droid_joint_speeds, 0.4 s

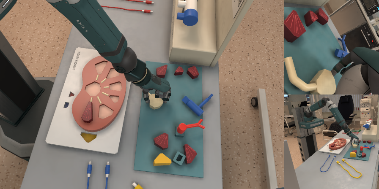R joints -10 61 87 -8 -22, 704 116 880, 11 -21 -97, 89 46 1, 31, tips 15 16 124, 15 78 125, 6 45 63. Torso joints 752. Camera 779 -253 1664, -15 42 -90, 90 44 5

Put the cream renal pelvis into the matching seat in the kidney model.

[-0.05, 0.00, 0.18, -0.42, -0.76, 0.84, 0.000, 0.000, 0.000, 0.000, 0.000, 0.000, 0.000, 0.000, 0.000, 0.000]
